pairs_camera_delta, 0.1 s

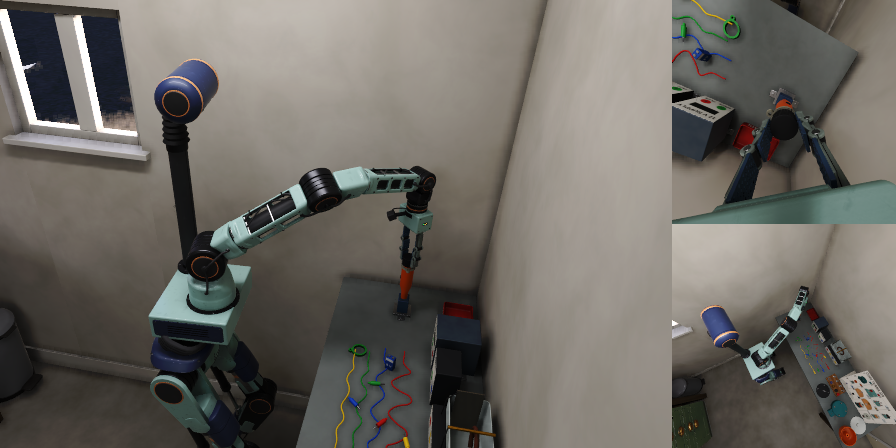R 238 107 1671, -5 85 52, -50 -47 72, 41. Base. Camera 1186, 4 -85 -52

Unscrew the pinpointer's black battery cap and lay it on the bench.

position x=+2 y=-1 z=+0 rotation rx=+1.2 ry=-23.3 rz=-14.4 grip=-9 | base forward=+0 left=+0 turn_left=+0.0
